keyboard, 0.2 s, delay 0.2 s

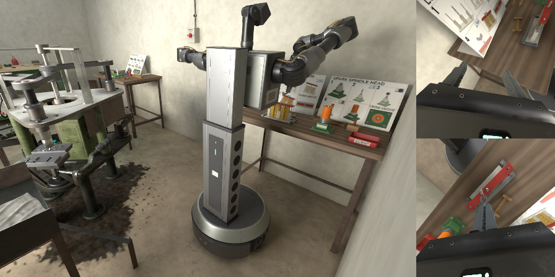R 528 332 1385, -16 99 -4, -26 0 97, 3. L 270 327 1704, 77 63 -8, -39 36 -85, 79. Base. Camera 1330, 0 44 90, 100 0 0

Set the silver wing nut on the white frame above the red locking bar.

R> f6 x3
